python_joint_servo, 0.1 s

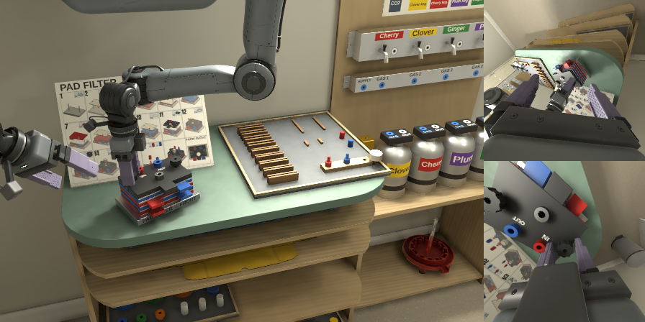R joints 2 1 -77 90 -70 -88 -113, 55 94 114, 0 0 -100, -99 17 0, 42. L joints -51 63 -90 117 57 11 30, -139 175 244, 41 -54 -73, 35 84 -43, 94. Torso joints 737. Base. Camera -954 -77 735, 85 -9 -51, -12 -99 -1
right.servo_j([0.033, 0.024, -1.349, 1.574, -1.224, -1.529, -1.973])
right.gripper.move(0.042)
left.servo_j([-0.886, 1.102, -1.565, 2.050, 0.999, 0.199, 0.523])
left.gripper.move(0.094)
torso.move(0.737)
base.move(0.000, 0.000, 0.000)

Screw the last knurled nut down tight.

right.servo_j([0.034, 0.019, -1.347, 1.569, -1.244, -1.529, -1.991])
